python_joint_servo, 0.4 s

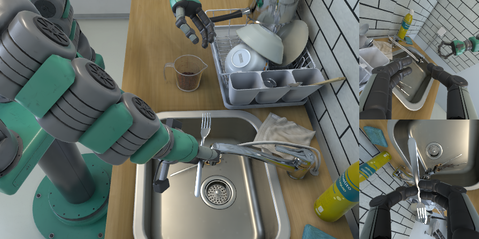R joints 21 3 -15 25 71 22 136, 640 -131 1063, 41 44 -80, -90 7 -42, 0, tips 0 -10 129, 12 6 130, -12 8 130. L joints 26 1 28 34 31 10 13, 548 160 1124, 63 -70 -33, -51 -69 51, 29, tips 0 24 145, 12 -22 147, -12 -22 147. Camera 697 -441 1604, -19 57 -80, 94 33 1
right.servo_j([0.358, 0.060, -0.262, 0.440, 1.234, 0.376, 2.378])
right.gripper.move(0.000)
right.move_thumb(0.000, -0.010, 0.129)
right.move_index(0.012, 0.006, 0.130)
right.move_middle(-0.012, 0.008, 0.130)
left.servo_j([0.446, 0.011, 0.482, 0.600, 0.536, 0.171, 0.230])
left.gripper.move(0.029)
left.move_thumb(0.000, 0.024, 0.145)
left.move_index(0.012, -0.022, 0.147)
left.move_middle(-0.012, -0.022, 0.147)

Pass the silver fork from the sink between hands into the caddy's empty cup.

right.servo_j([0.246, 0.033, -0.215, 0.485, 1.349, 0.366, 2.624])
right.move_thumb(0.000, -0.008, 0.128)
right.move_index(0.012, 0.004, 0.129)
right.move_middle(-0.012, 0.006, 0.129)
left.servo_j([0.172, 0.005, 0.531, 0.598, 0.614, 0.088, 0.299])
left.gripper.move(0.030)
left.move_thumb(0.000, 0.025, 0.146)
left.move_index(0.012, -0.023, 0.147)
left.move_middle(-0.012, -0.023, 0.147)
